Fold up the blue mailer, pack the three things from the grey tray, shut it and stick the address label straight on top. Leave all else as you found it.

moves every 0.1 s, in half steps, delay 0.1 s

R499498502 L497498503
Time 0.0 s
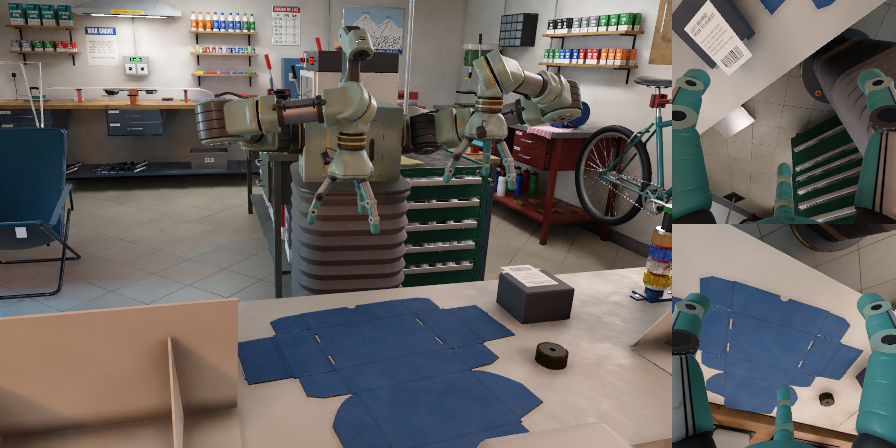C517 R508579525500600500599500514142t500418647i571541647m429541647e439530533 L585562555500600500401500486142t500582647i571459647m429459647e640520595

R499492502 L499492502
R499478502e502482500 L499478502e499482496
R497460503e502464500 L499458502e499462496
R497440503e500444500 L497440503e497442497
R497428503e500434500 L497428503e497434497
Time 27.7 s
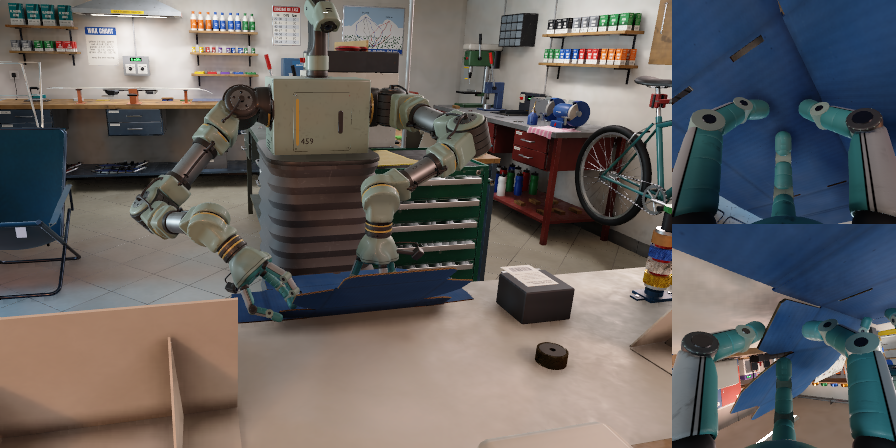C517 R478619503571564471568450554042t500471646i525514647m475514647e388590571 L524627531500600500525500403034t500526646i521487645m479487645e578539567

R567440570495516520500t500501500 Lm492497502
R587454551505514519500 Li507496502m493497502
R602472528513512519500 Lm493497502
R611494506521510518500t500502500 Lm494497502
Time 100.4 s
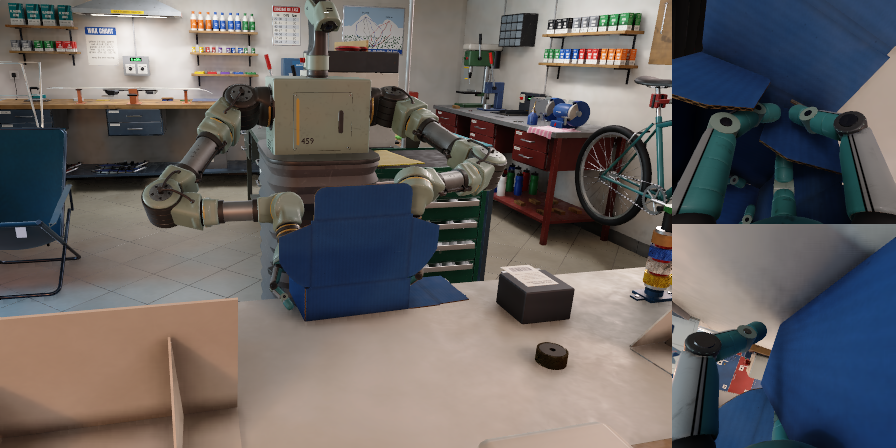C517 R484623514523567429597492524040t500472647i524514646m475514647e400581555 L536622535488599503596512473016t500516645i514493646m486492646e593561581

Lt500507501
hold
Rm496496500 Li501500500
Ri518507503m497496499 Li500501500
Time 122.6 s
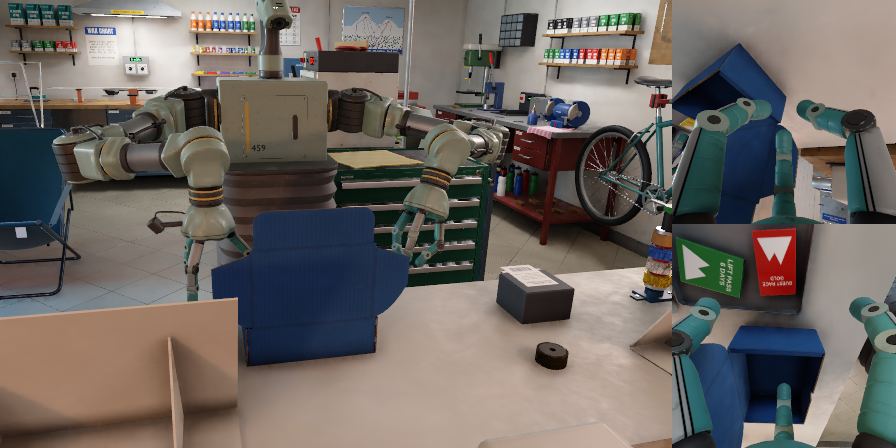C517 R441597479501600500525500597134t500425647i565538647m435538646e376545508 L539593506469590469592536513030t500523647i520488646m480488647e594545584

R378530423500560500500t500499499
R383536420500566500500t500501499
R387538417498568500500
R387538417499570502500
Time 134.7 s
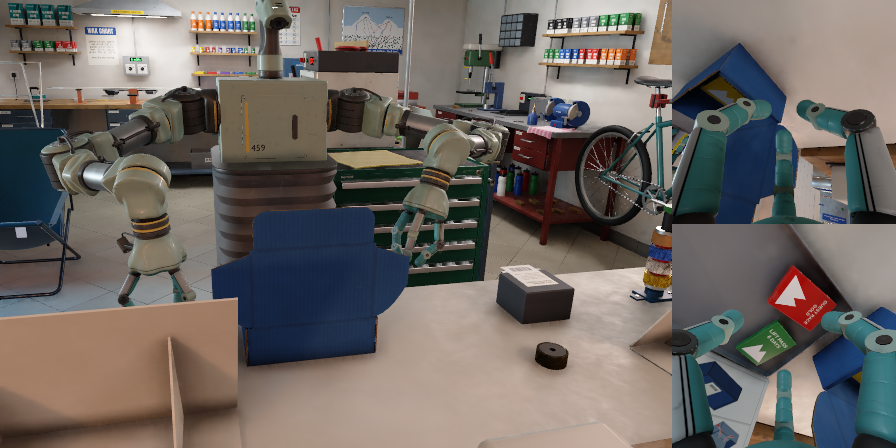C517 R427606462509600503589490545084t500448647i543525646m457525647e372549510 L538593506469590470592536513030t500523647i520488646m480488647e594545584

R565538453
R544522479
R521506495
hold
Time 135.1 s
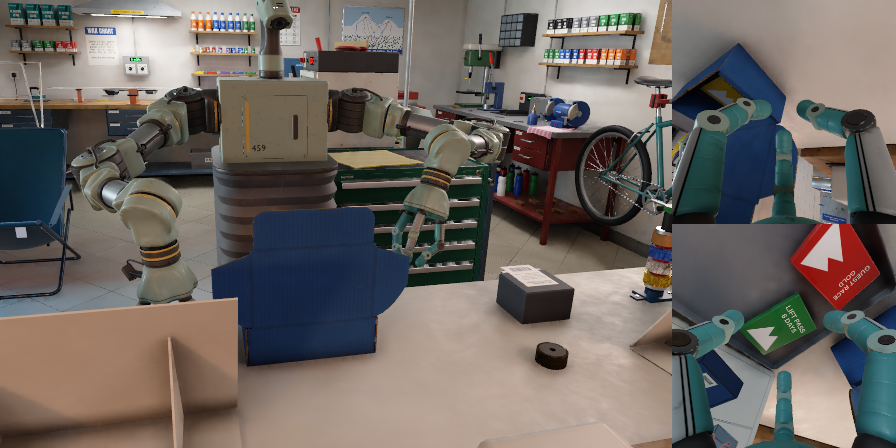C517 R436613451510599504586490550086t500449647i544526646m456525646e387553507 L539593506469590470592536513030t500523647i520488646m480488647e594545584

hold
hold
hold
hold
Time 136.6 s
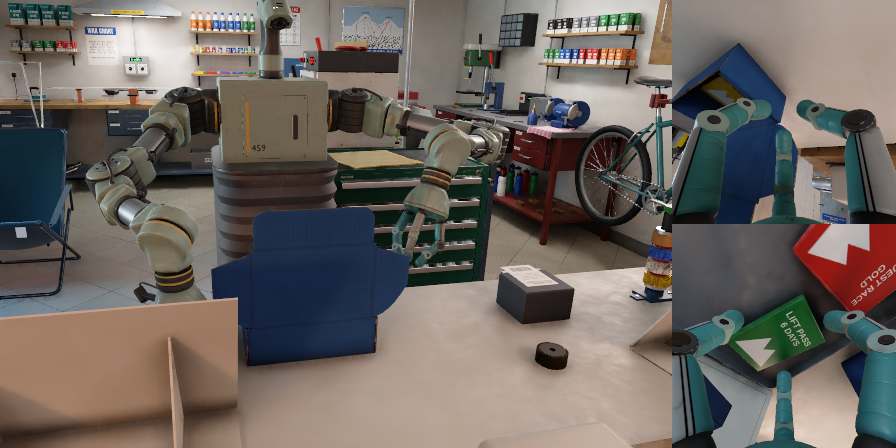C517 R438624451506600502586494550086t500449647i544526646m456525646e393558507 L539593506469590470592536513030t500523647i520488646m480488647e594545584

hold
hold
hold
hold
Rt500508500i493495500m507496500
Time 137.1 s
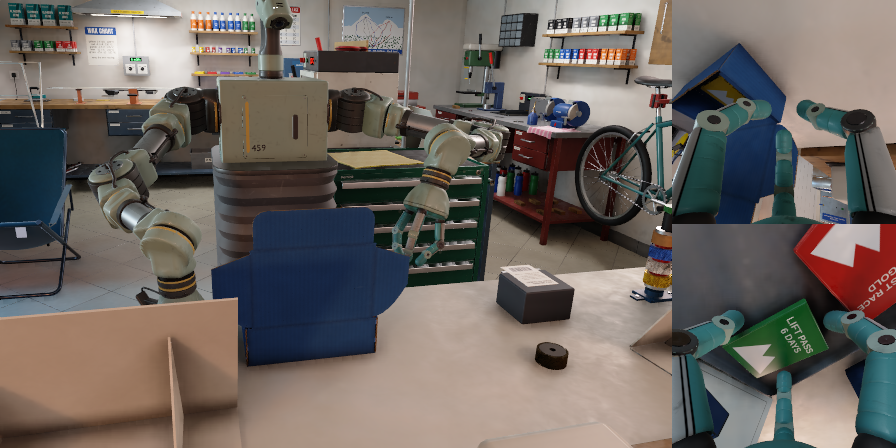C517 R438626451505600501586495550086t500449647i544526646m456525646e393560508 L539592506469590469592536513030t500523647i520488646m480488647e594545584

Rt500512500i490494500m510494500
Rt500512500i490494500m510494500
Rt500512500i491495500m509495500
Rt500503499i496498499m504497499
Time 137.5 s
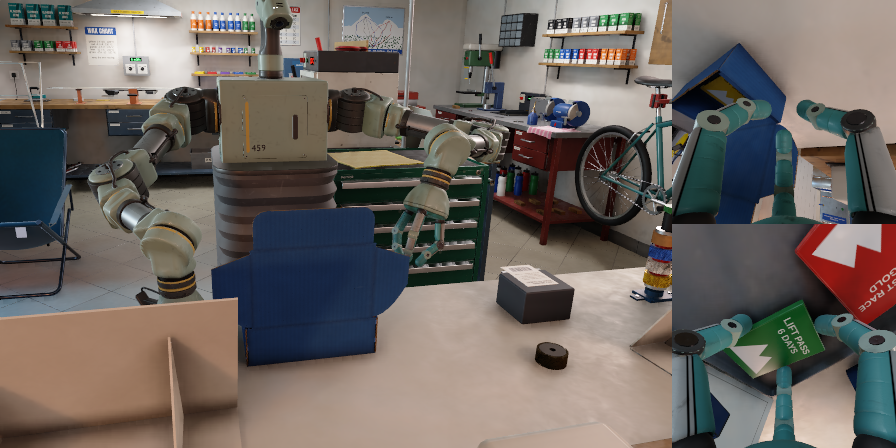C517 R438626451505600500586496550067t500458647i535520647m464521647e393559508 L539593506469590470592536513030t500523647i520488646m480488647e594545584

R499500504t500508498i490494497m511493497
Rt500513497i484491495m517490495
Rt500514497
hold
Rm515490495
Rm515489495
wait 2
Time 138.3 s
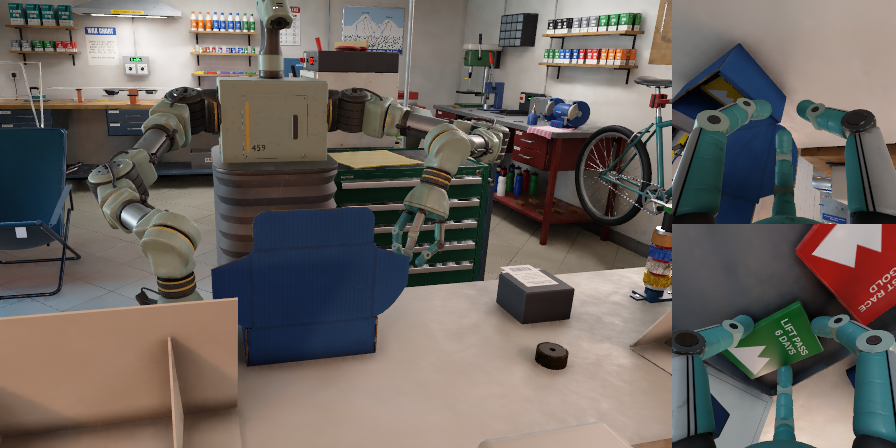C517 R438626451505600501586495550063t500459646i533519646m466520646e393560508 L539592506469590470592536513030t500523647i520488646m480488647e594545584

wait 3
R483466506501502496500
R466434513502504493500i486493496m514488495
R440400533502512491500
R428388559502522493500t500514497i490494497m515489495
R441392597503540495500
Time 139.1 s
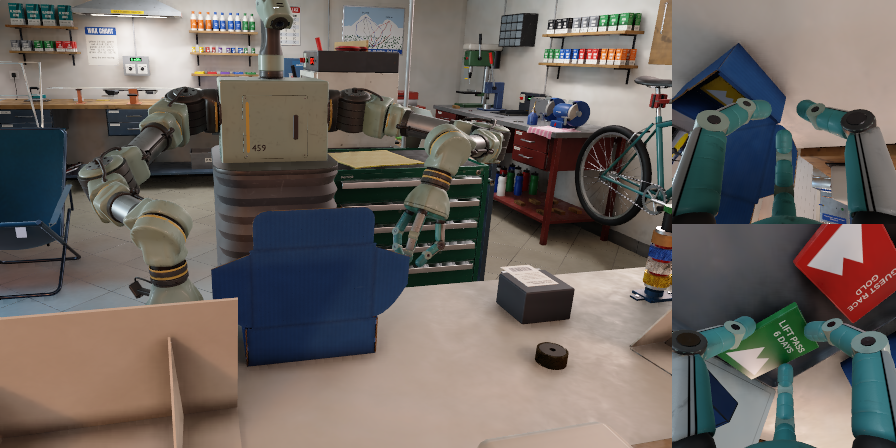C517 R435619452507600501587493549056t500461646i526516644m468520646e387557508 L539593506469590470592536513030t500523647i520488646m480488647e594545584

R474404628504556499500
R524426638505568503500
R571444631503578503500
R615462608503582505500
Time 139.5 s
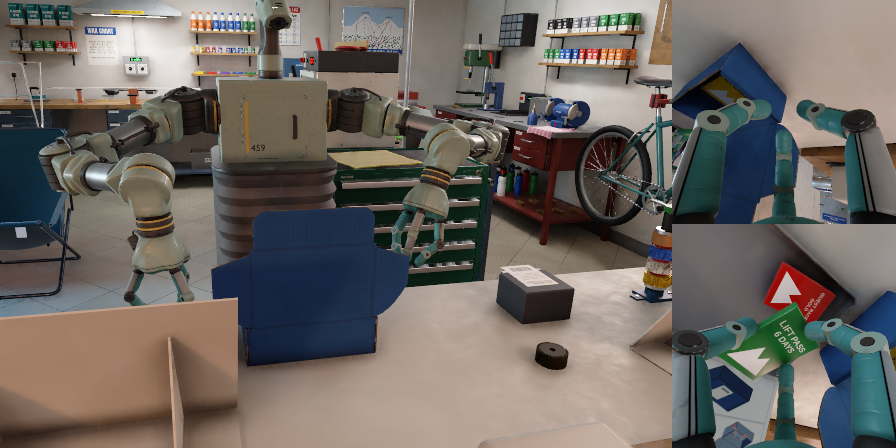C517 R429604468509600499596492526056t500462646i527516645m469521646e368548512 L538592506469590469592536513030t500523647i520488646m480488647e594545584

R643474588503584505500
R662486571503584505500
R669494559503582503500
R672502546500580502500
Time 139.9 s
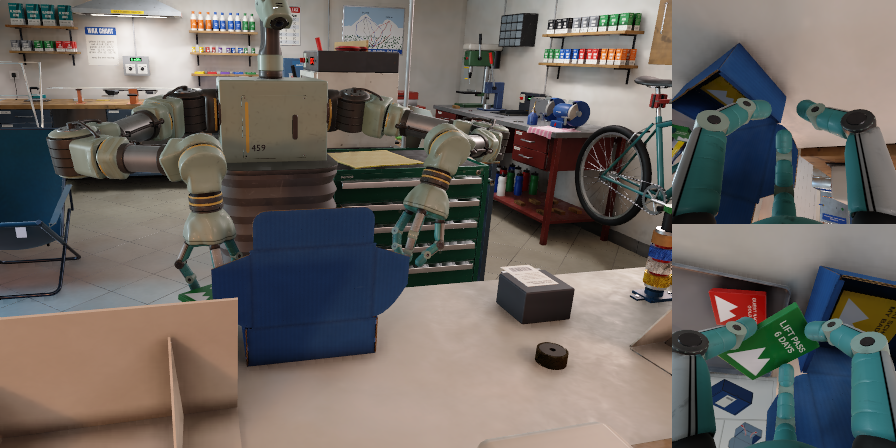C517 R448600482505600497598494484056t500462646i527516645m469521646e378541507 L539593506469590470592536513030t500523647i520488646m480488647e594545584

R674510535500578500500
R676516527500576500500
R667518518500572500500
R623514513500552500500
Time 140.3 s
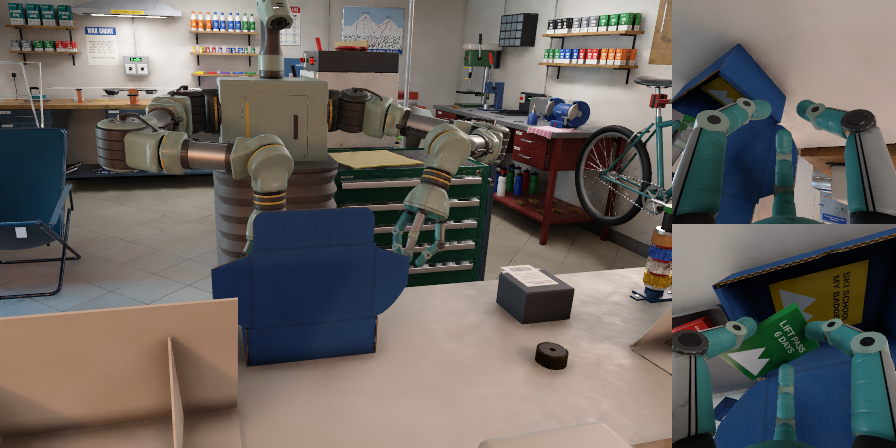C517 R474601488503600496583496445056t500462646i527516645m469521646e403537502 L539593506469590470592536513030t500523647i520488646m480488647e594545584

R570506509
hold
hold
hold
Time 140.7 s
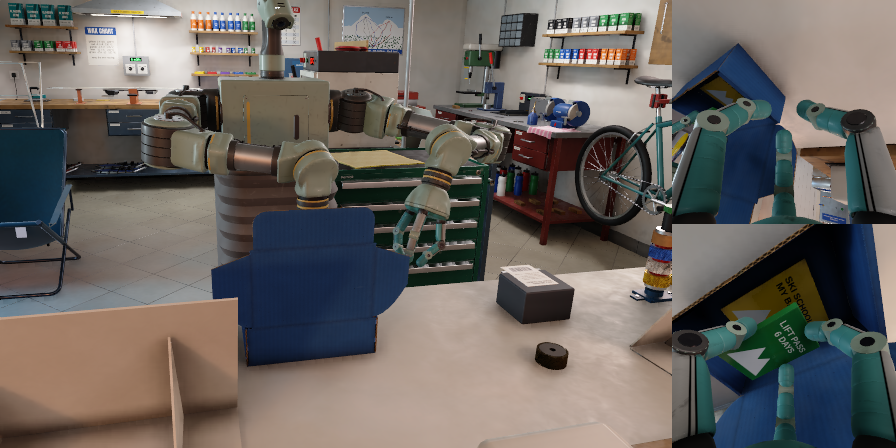C517 R490603490501600496569497428056t500462646i527516645m469521646e420536504 L539593506469590470592536513030t500523647i520488646m480488647e594545584

R499498502500500498500
hold
R500504502
R500530498e509538504
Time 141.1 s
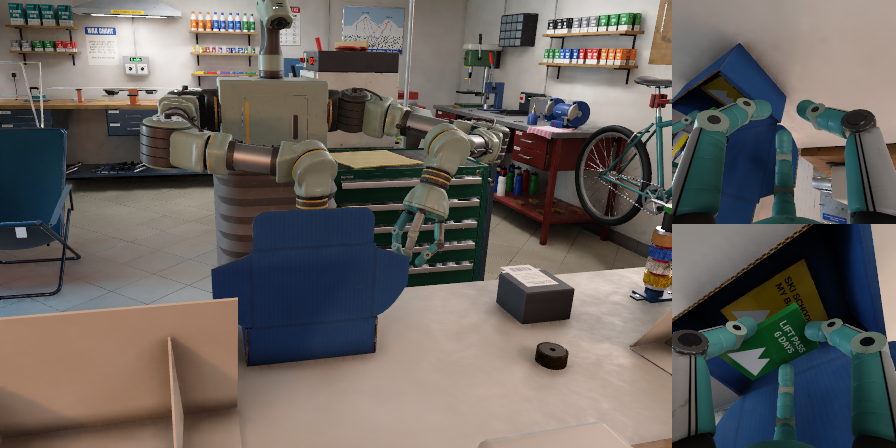C517 R490603490502600496569496428056t500462646i527516645m469521646e420536504 L539593506469590470592536513030t500523647i520488646m480488647e594545584

R501562494e510558508
R499592494
R499606496
R498594500
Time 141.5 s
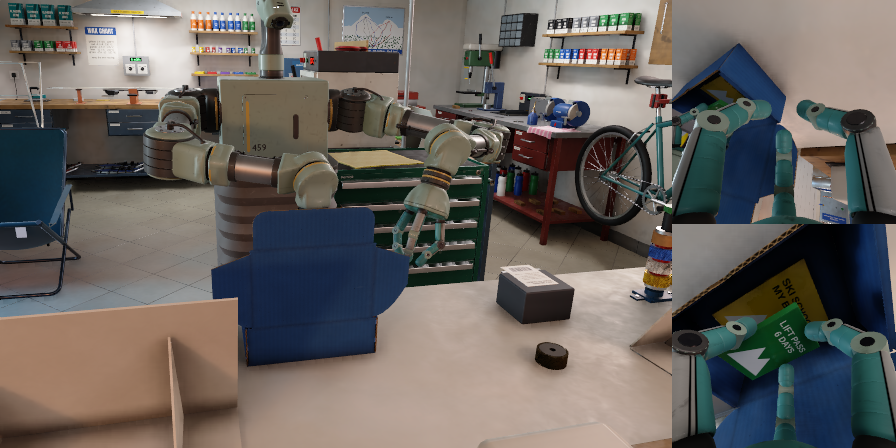C517 R491611489502600496569496428056t500462646i527516645m469521646e421542504 L539592506469590469592536513030t500523647i520488646m480488647e594545584

R499570502
R499540502
hold
hold
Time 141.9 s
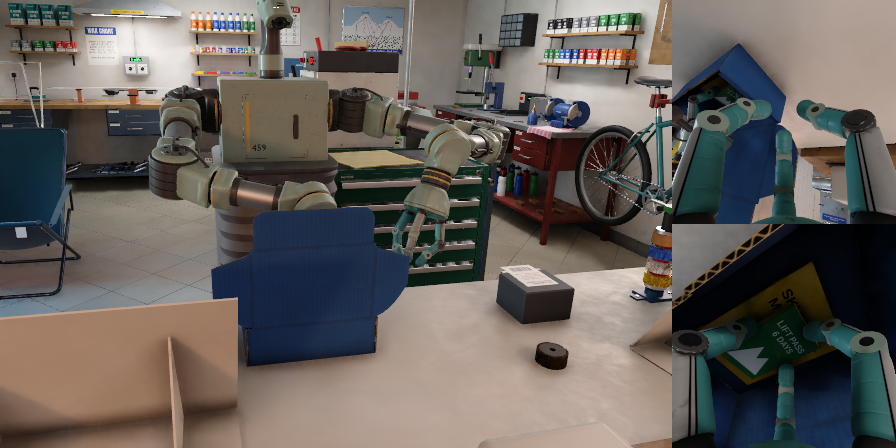C517 R491623489502600496569495428052t500464646i525514644m469521646e422551506 L539593506469590470592536513030t500523647i520488646m480488647e594545584

hold
hold
R498498500
hold
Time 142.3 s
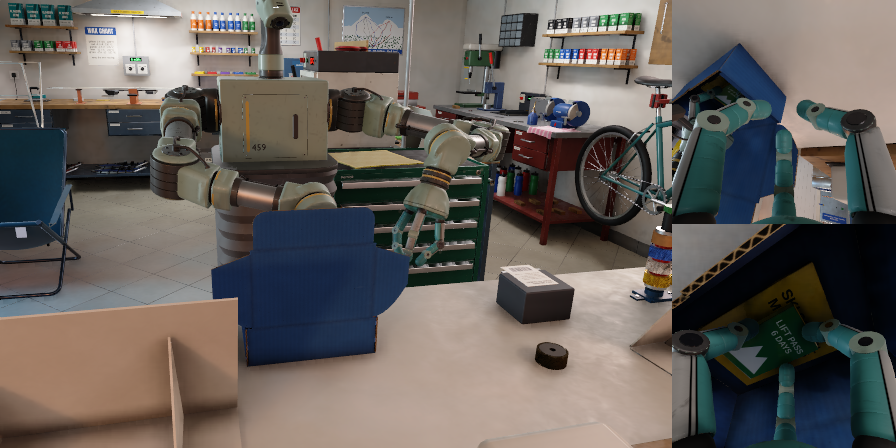C517 R491623489502600496569496428052t500464645i525514644m469521646e422551506 L539592506469590469592536513030t500523647i520488646m480488647e594545584

hold
hold
hold
R497496503500500500500
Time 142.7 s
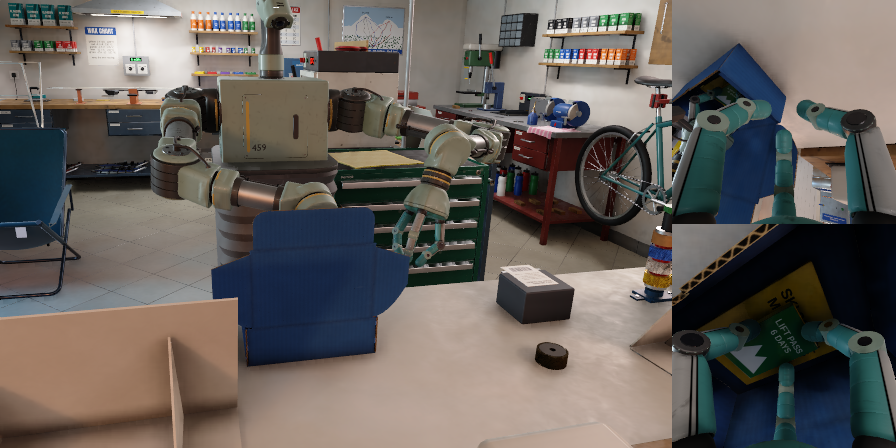C517 R491623488501600496569496428050t500466645i525513644m470521646e422551506 L539593506469590470592536513030t500523647i520488646m480488647e594545584

hold
hold
hold
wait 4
Rt500508498
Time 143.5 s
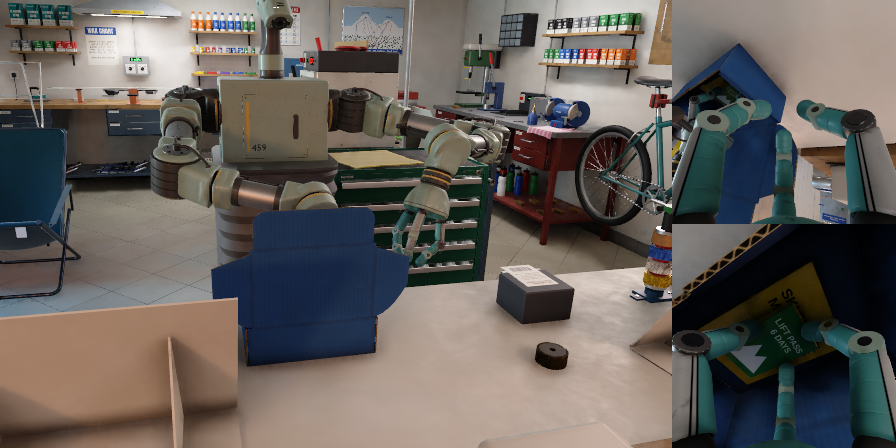C517 R491622488501600496569497428050t500465645i525513644m470521646e422551506 L539593506469590469592536513030t500523647i520488646m480488647e594545584

R497502503t500506498i495498498m511490496
R495510503498500499500t500499500i503503501m502495499
R495512503t500493501i511507502m494500501
Rt500491502i513509503m492501501
Rt500490502i510506502m491501501
Rt500488502m495502500
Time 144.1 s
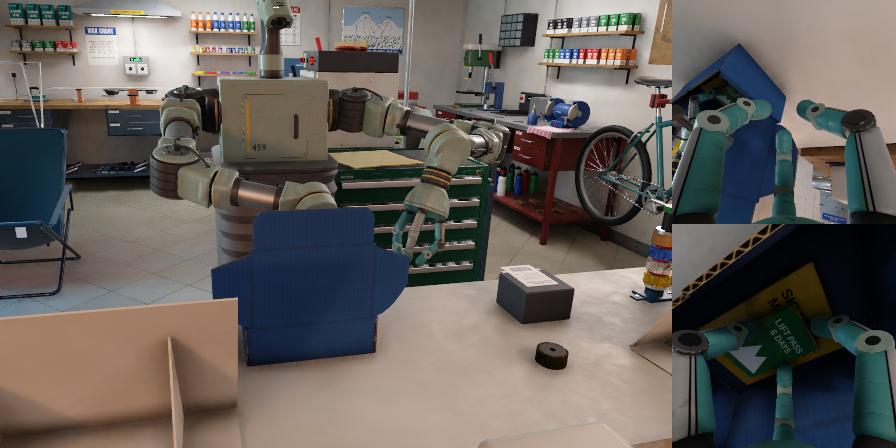C517 R491623489501600495569496428062t500464645i535520647m465521647e422551506 L539592506469590469592536513030t500523647i520488646m480488647e594545584

Rt500487503m499501500
Rt500489502
Rt500499500
Rt500501500
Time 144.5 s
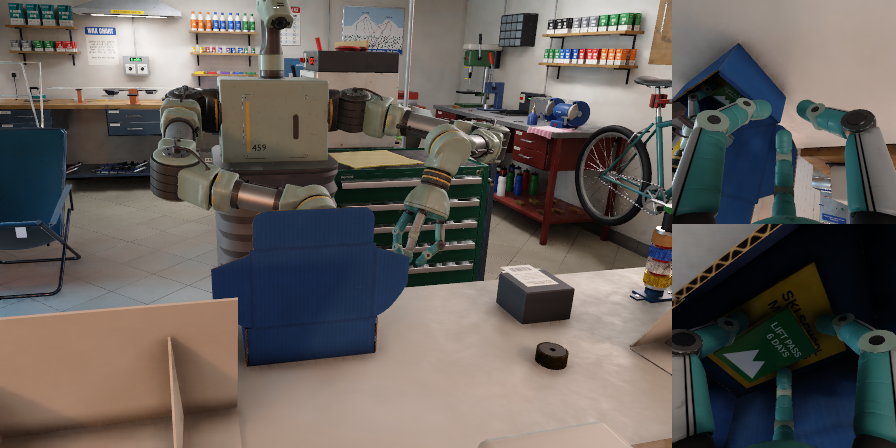C517 R491624489501600496569496428073t500453647i537521647m462522647e422552506 L539593506469590470592536513030t500523647i520488646m480488647e594545584

R497476503t500502500
R497444503t500502500
R498404500t500502500
R498374500
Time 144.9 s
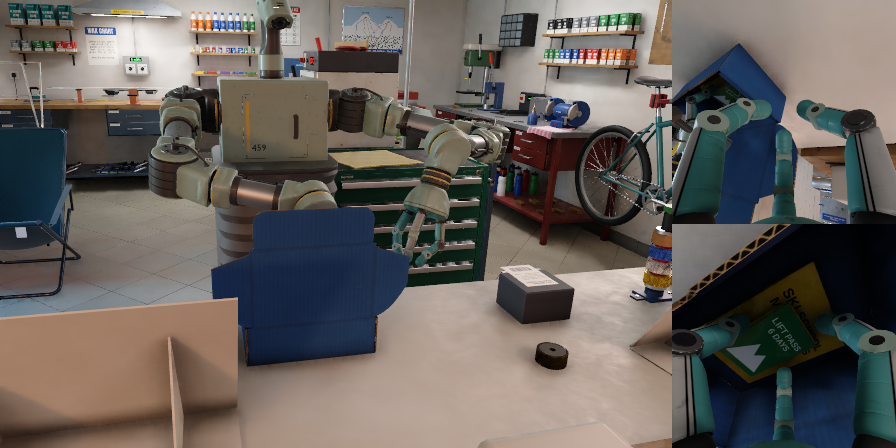C517 R491620489502600495569496428072t500455647i537521647m462522647e422550506 L539593506469590470592536513030t500523647i520488646m480488647e594545584

R496388501
R497424503
hold
hold
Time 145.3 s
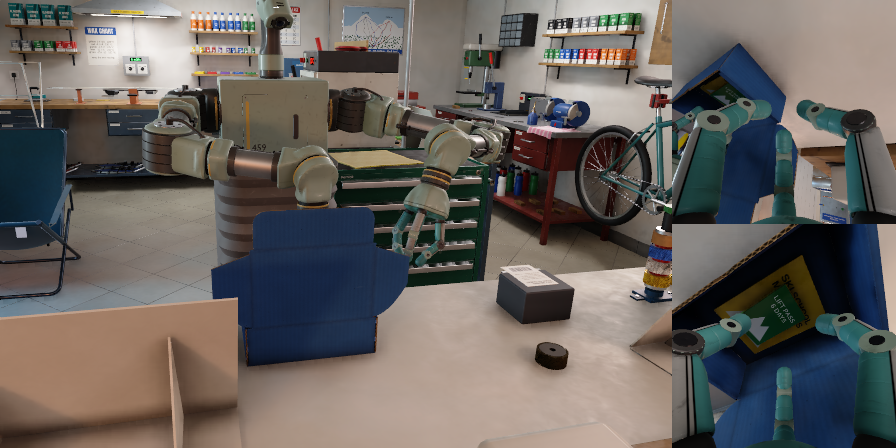C517 R491605489502600495569495428071t500456647i537521647m462522647e420539504 L539592506469590469592536513030t500523647i520488646m480488647e594545584

hold
hold
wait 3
R497496503
hold
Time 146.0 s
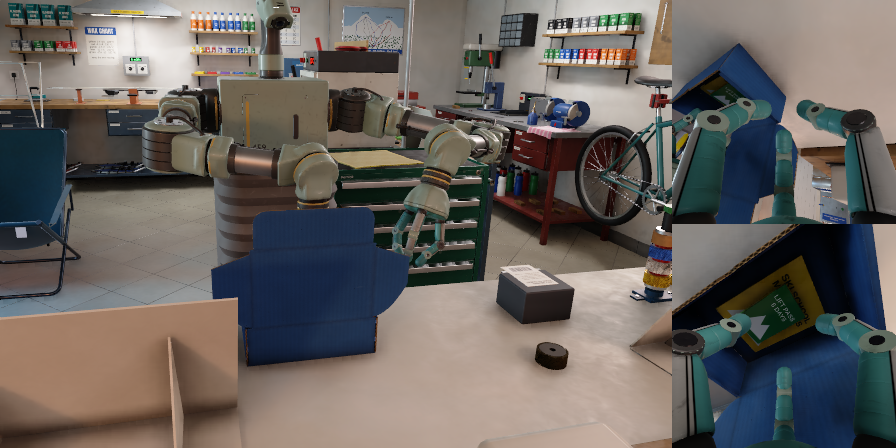C517 R491604489502600495569495428071t500456647i537521647m462522647e420538504 L539593506469590470592536513030t500523647i520488646m480488647e594545584

hold
R444490499t500499500i502501500m499500500
R393484493
R348484484502498500500
R329486476504496501500
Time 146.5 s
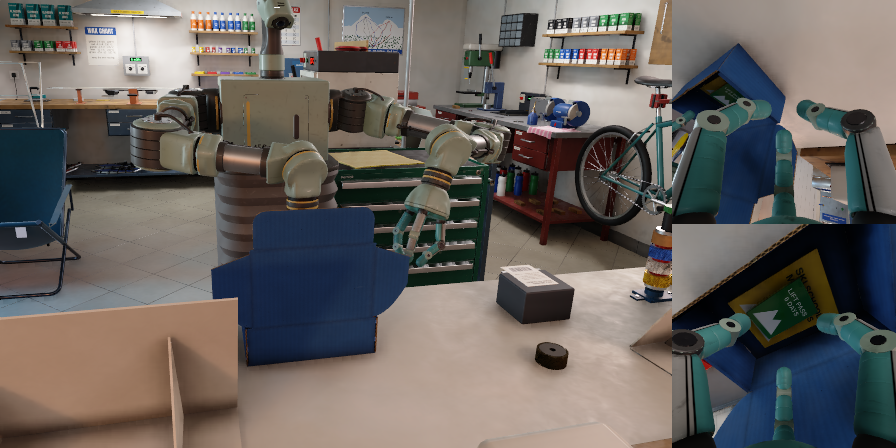C517 R483603488502600495569495428073t500455647i539522647m462522647e415537503 L539593506469590470592536513030t500523647i520488646m480488647e594545584

R325492469506494501500
R326496465507492502500
R330506462507490502500e367518527
R335520456505490503500e380528532
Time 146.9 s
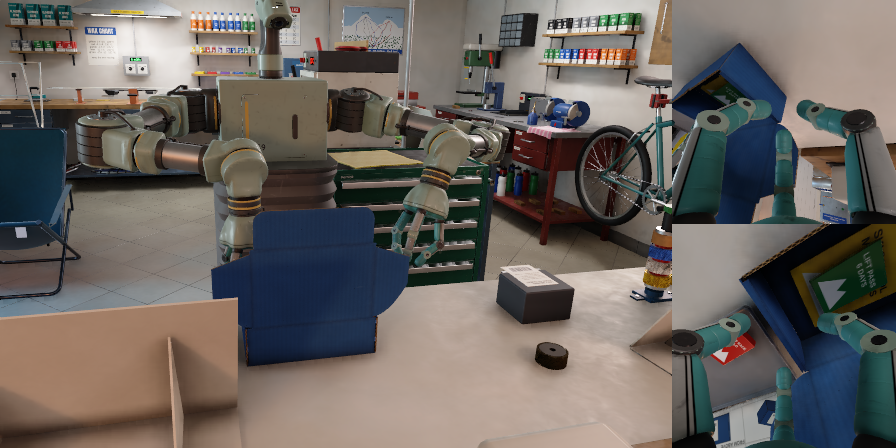C517 R456602483502600498571497430073t500455647i539522647m462522647e391536504 L538592506469590470592536513030t500523647i520488646m480488647e594545584

R354552452505492503500e403550534
R378578448502492501500
R418574460
R455548476
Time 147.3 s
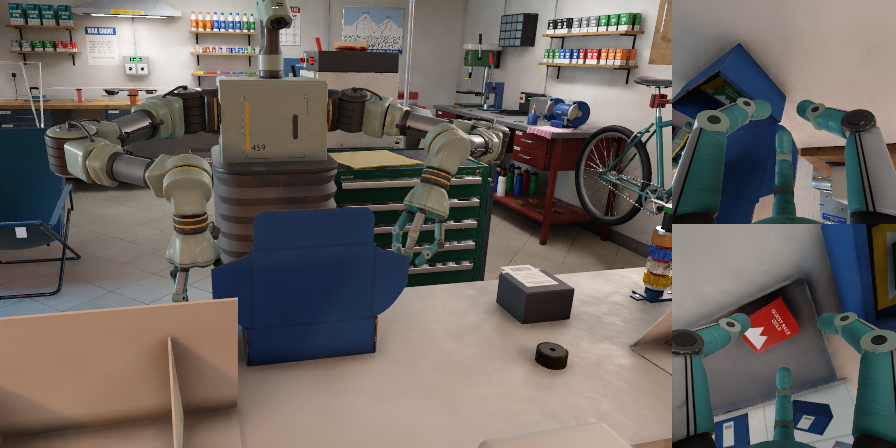C517 R435610475501600500575500433074t500455647i539522647m462522647e374542508 L539592506469590469592536513030t500523647i520488646m480488647e594545584

R481520490
hold
hold
hold
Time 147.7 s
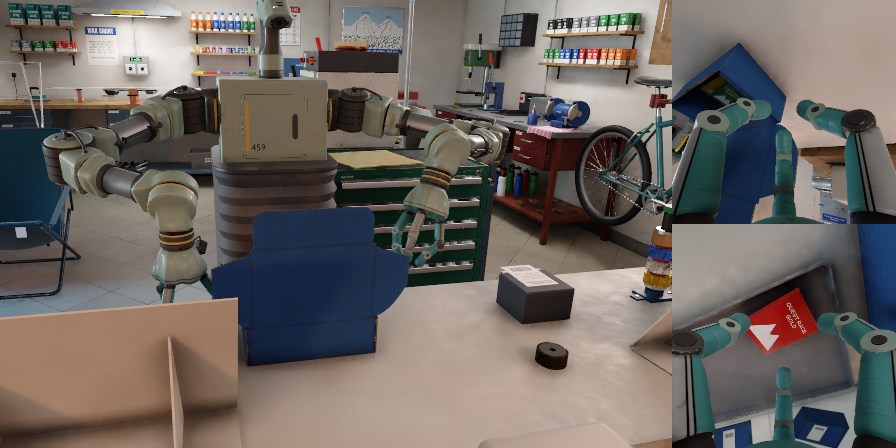C517 R431615473501600500575500434074t500455647i539522647m462522647e371546510 L539593506469590470592536513030t500523647i520488646m480488647e594545584

hold
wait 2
R502496501
hold
hold
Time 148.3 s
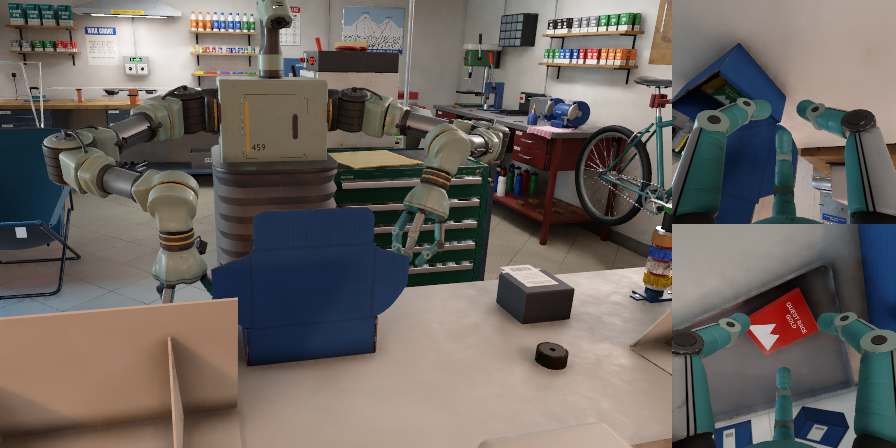C517 R431615473501600500575500434074t500455647i539522647m462522647e371546510 L539593506469590470592536513030t500523647i520488646m480488647e594545584

hold
R499498502
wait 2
R504528501t500497500i502501500m497502500
R508554500
R511568501
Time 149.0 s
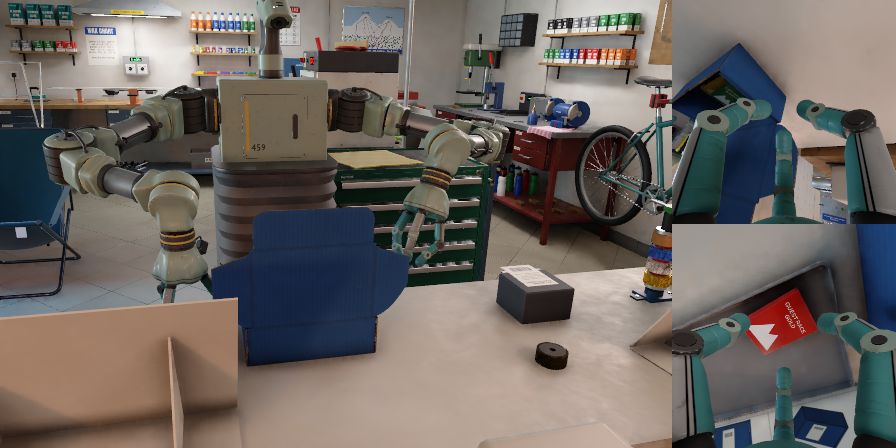C517 R432615473501600500575500434075t500454647i539522647m461522647e372546510 L539592506469590470592536513030t500523647i520488646m480488647e594545584

R506562501
R502540501
R499520502498500500500
hold
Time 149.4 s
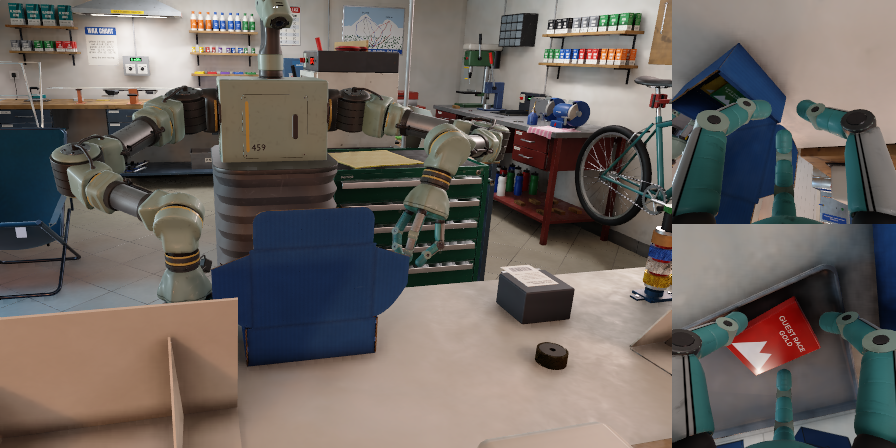C517 R433625473500600501575500434079t500452647i541523647m459524647e374552510 L539593506469590470592536513030t500523647i520488646m480488647e594545584

hold
hold
hold
Rt500509500i493496500m507496500
R500496502t500512500i489494500m510494500
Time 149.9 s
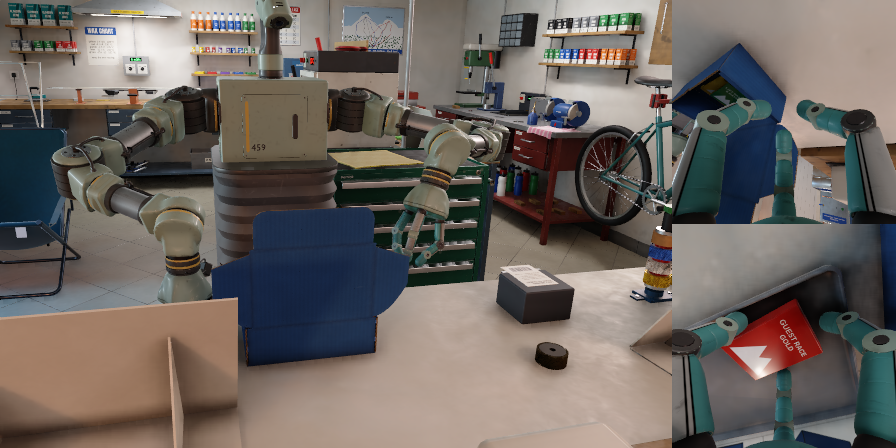C517 R433626473500600500575500434079t500452647i541523647m459524647e374553510 L539592506469590470592536513030t500523647i520488646m480488647e594545584

Rt500512500i489494500m510494500
Rt500502499i498499499m502499499
R499496502t500506498i493496498m508495498
Rt500511496i487492495m515491495
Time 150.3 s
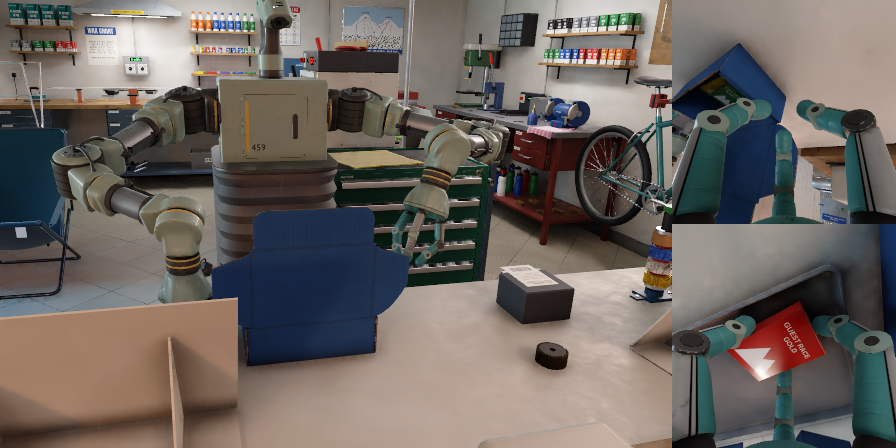C517 R433626473500600500575500434065t500460647i534520647m464521647e374553510 L539593506469590470592536513030t500523647i520488646m480488647e594545584

Rt500513496i484491495m517489495
hold
Rt500512497i489494497m515488496
hold
Rm514487495
hold
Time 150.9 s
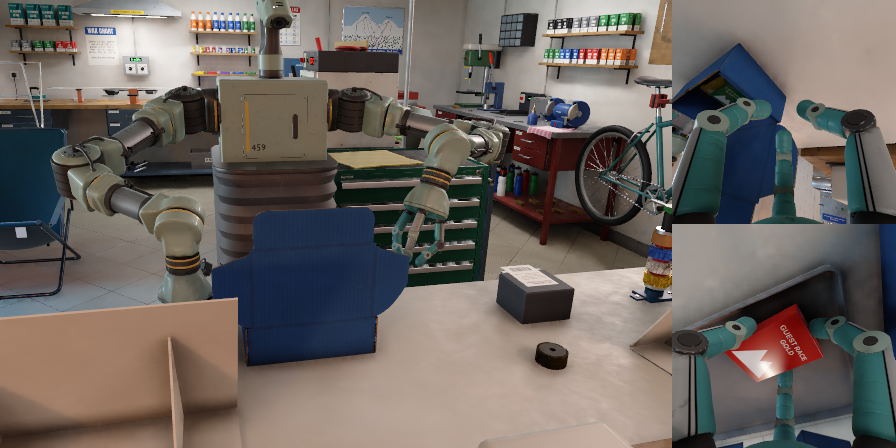C517 R433626473500600500575500434060t500462646i530517646m466521646e374553510 L539593506469590470592536513030t500523647i520488646m480488647e594545584

hold
hold
R499464502
R501428504
R504386509500502500500m514486495
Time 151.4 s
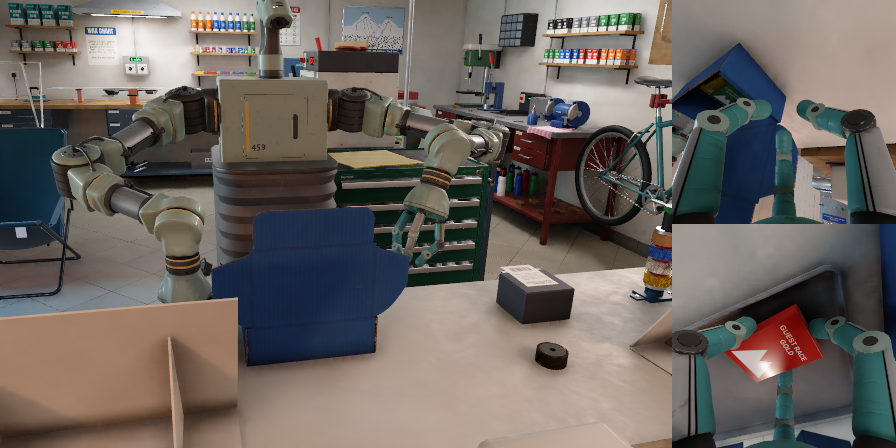C517 R433625473500600500575500434060t500461646i530517646m466521646e374552510 L539593506469590470592536513030t500523647i520488646m480488647e594545584

R512366516
R540370527500504500500
R572390540500506500500
R607426550
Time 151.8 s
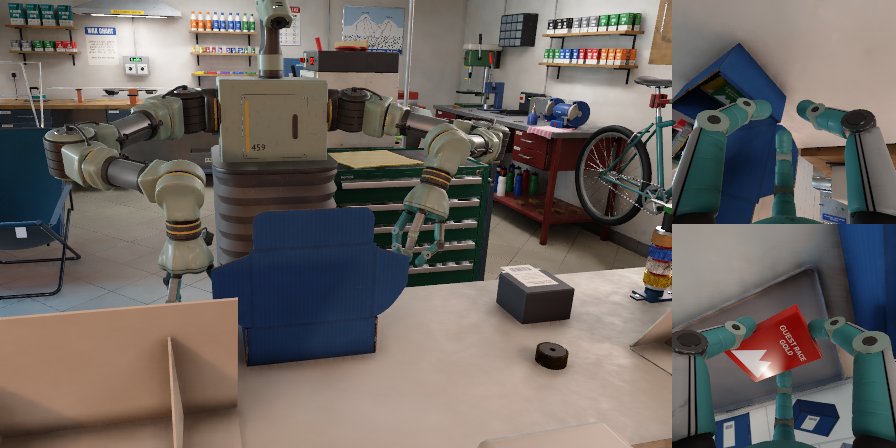C517 R435608474500600500574499433060t500461646i530517646m465520646e373541509 L538592506469590470592536513030t500523647i520488646m480488647e594545584

R630458552500506502500
R644484551500506502500i491494497m514486495
R650498548
R654506540502506500500
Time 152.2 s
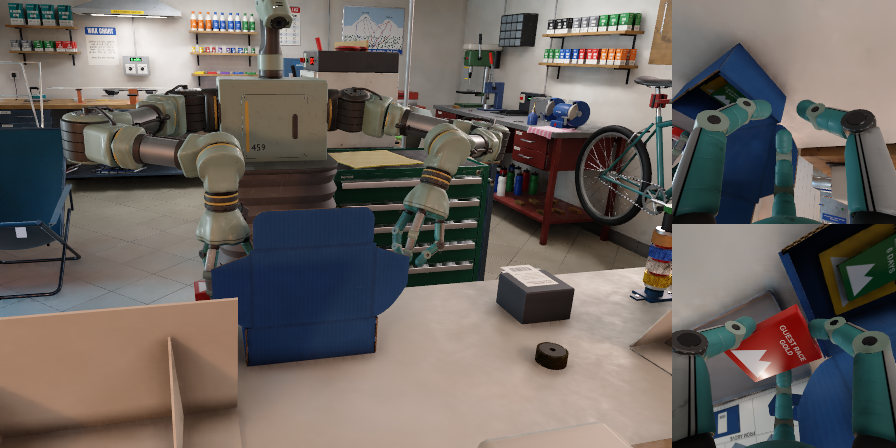C517 R452599481500600500572500431060t500461646i530517646m465520646e386534504 L539593506469590470592536513030t500523647i520488646m480488647e594545584

R653512536
R654516532500506498500
R647518530i492495498m514485495
R609514523
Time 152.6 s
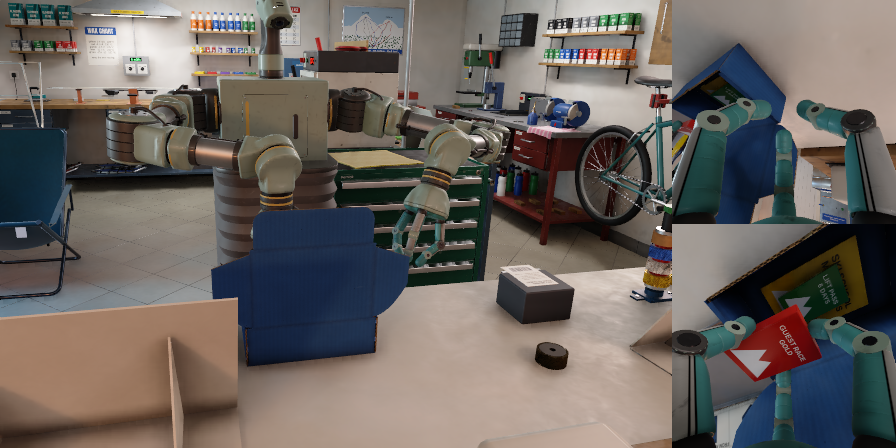C517 R476601487499600501570501429060t500461646i530517646m465520646e408534502 L539593506469590470592536513030t500523647i520488646m480488647e594545584

R563508515500502498500
hold
hold
hold
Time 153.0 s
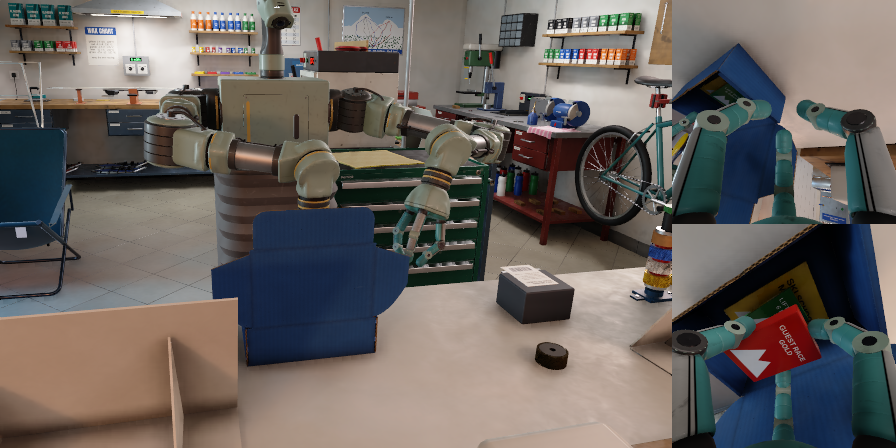C517 R490603490500600500569500428060t500461646i529517646m465519646e421536504 L539593506469590470592536513030t500523647i520488646m480488647e594545584

R496496501i494495498
hold
hold
hold
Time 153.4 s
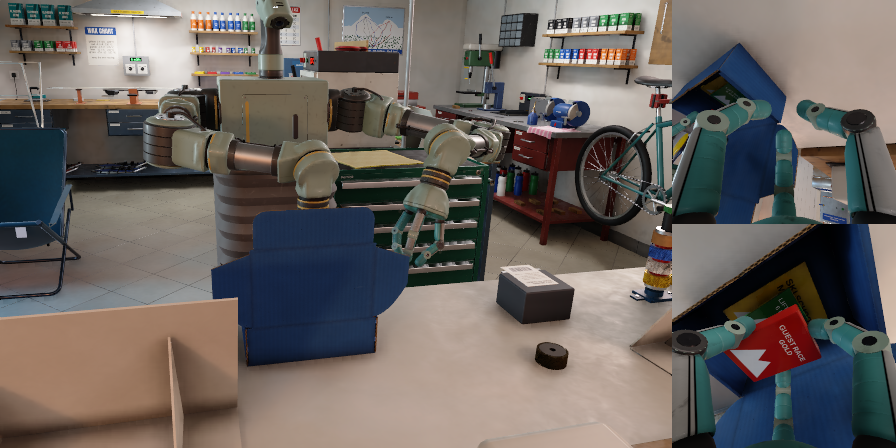C517 R490603490500600500569500428060t500460646i530517646m465519646e421536504 L539593506469590470592536513030t500523647i520488646m480488647e594545584

R496496501
hold
R496496501
Rt499513497i495496499
hold
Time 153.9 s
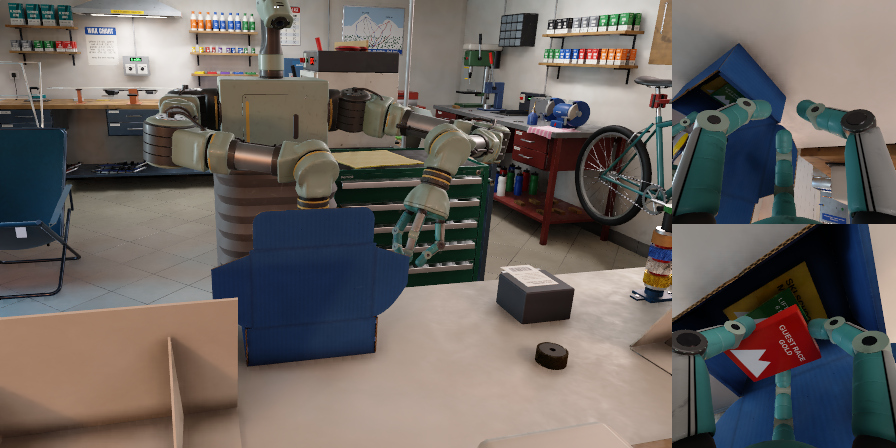C517 R490603489500600500569500428060t500460646i530517646m465519646e421536504 L539593506469590470592536513030t500523647i520488646m480488647e594545584

hold
R497544503e507544504
R497590503
R497614503
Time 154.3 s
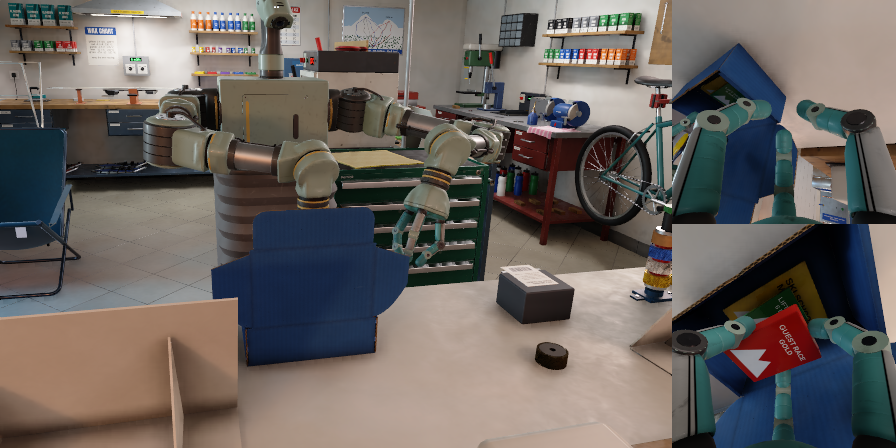C517 R490603489500600500569500428060t500460646i530517646m465519646e421536504 L539593506469590469592536513030t500523647i520488646m480488647e594545584

R499604502
R499568502
hold
hold
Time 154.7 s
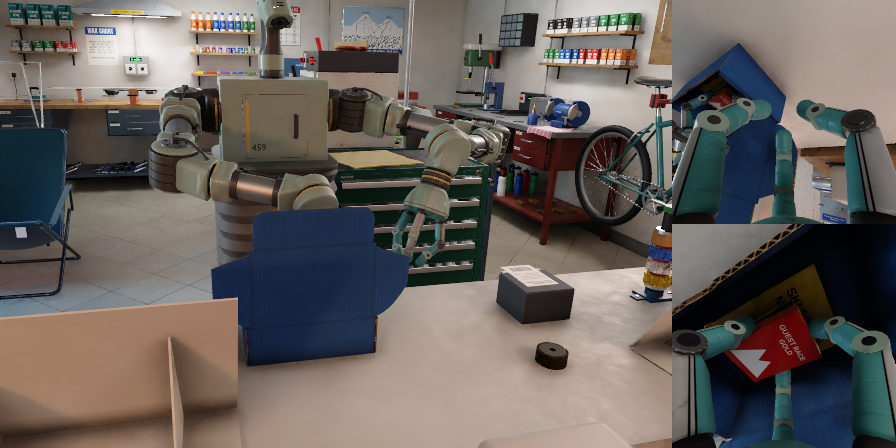C517 R490620489500600501569500428060t500460646i530517646m465519646e422548506 L539593506469590470592536513030t500523647i520488646m480488647e594545584

hold
hold
hold
Rt499510498i496497499m511490497
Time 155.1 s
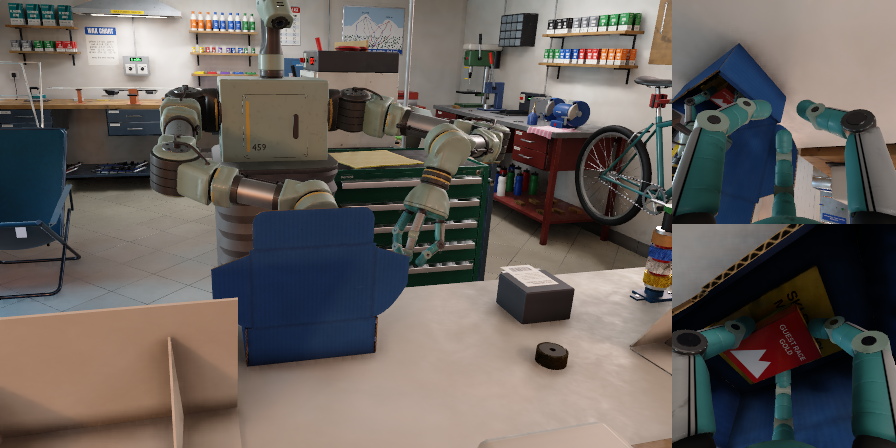C517 R490621489500600500569500428060t500460646i530517646m465519646e422549506 L539593506469590469592536513030t500523647i520488646m480488647e594545584

Rt500503499i499499499m504496499
Rt500499500i501500500m499500500
Rt500498500i502501500m498501500
Rt500497500i503502500m497501500
Rt500496500i504502500m496502500
Rt500496500i507504500m496502500
Rt500498500i506504500m498501500
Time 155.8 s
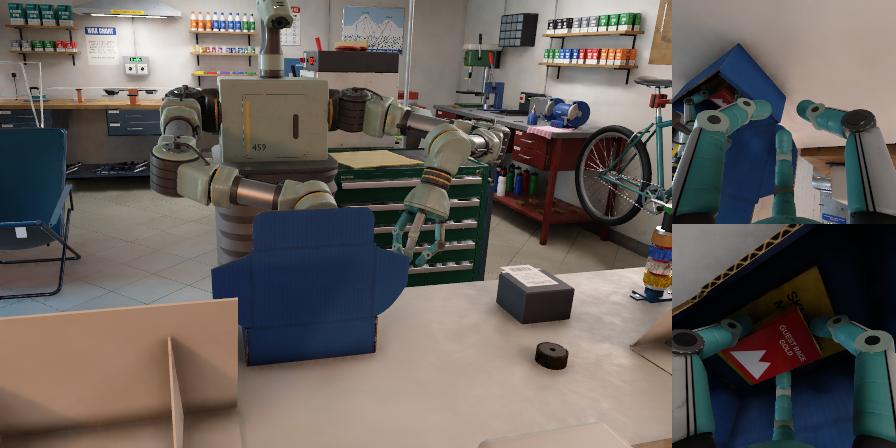C517 R490622489500600500569500428068t500457646i533519646m462521646e422550506 L539593506469590470592536513030t500523647i520488646m480488647e594545584

Rm500501500
hold
R498494500
hold
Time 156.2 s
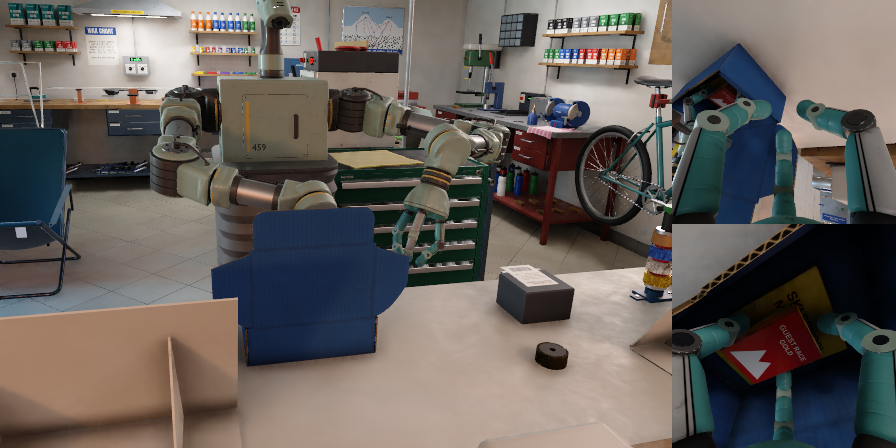C517 R490622490500600500569500428075t500455646i539522646m460523646e422550506 L539593506469590470592536513030t500523647i520488646m480488647e594545584

R496488501
R497470503
R497442503
R499412502
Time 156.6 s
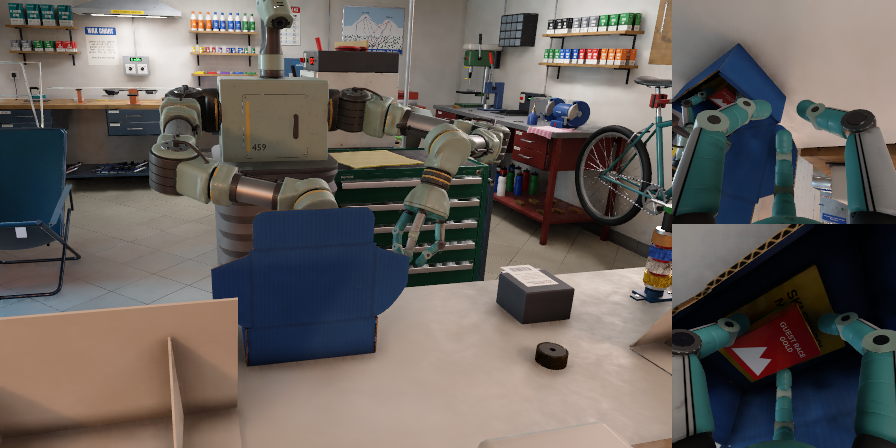C517 R490620489500600500569500428075t500455646i539522646m460523646e422549506 L539593506469590470592536513030t500523647i520488646m480488647e594545584

R499394502
R497412503
hold
R497476503
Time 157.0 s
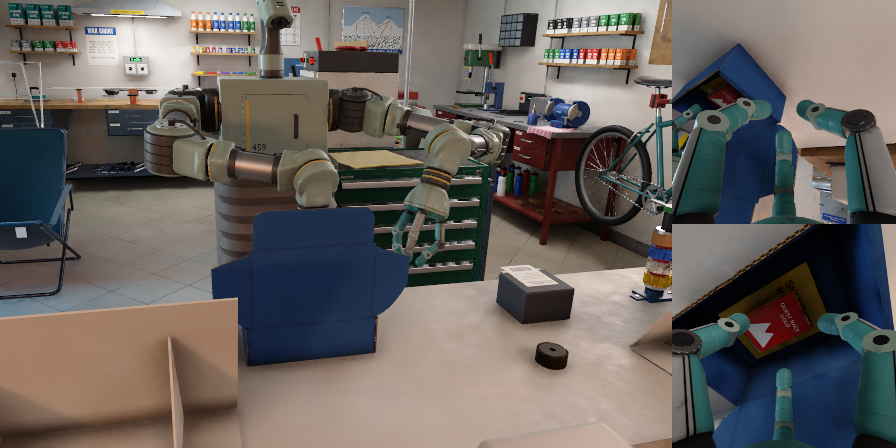C517 R490606489500600500569500428075t500455646i539522646m460523646e421539504 L539592506469590469592536513030t500523647i520488646m480488647e594545584

hold
hold
hold
R463458509495496487500t500504500i497498500m503498500 L498470466498518509500
